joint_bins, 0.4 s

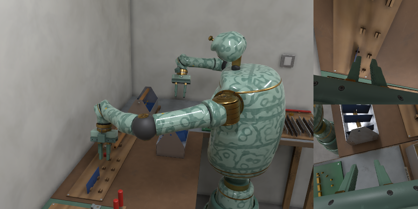R joints 79 76 -67 109 147 -104 -34, 402 -314 191, -9 47 -88, 99 17 -1, 38. L joints 89 41 -89 76 116 -115 -4, 552 325 93, -6 20 -98, -98 -21 2, 22. Torso joints 338. Base. Camera -59 1295 786, 33 -87 -37, -93 -36 1

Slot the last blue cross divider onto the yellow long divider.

128 128 128 128 128 128 128 89 118 127 135 105 112 140 94 51 128 128 128 128
